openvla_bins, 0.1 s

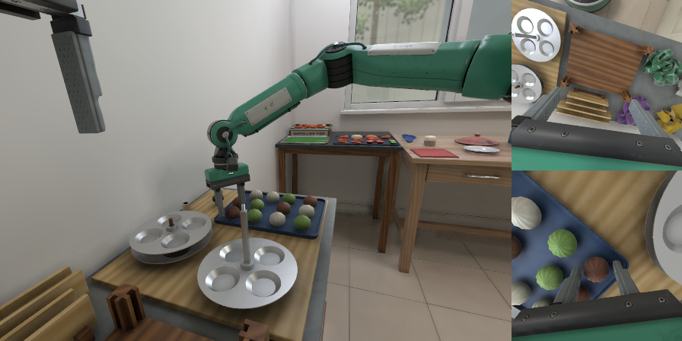R -67 107 663, 10 97 23, -88 19 -44, 52. L -155 -25 144, 5 95 31, -27 31 -91, 110. Base. Camera 1164, -5 -95 -31

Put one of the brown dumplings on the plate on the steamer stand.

128 128 128 128 128 128 81 128 128 128 128 128 128 255 128 128 128
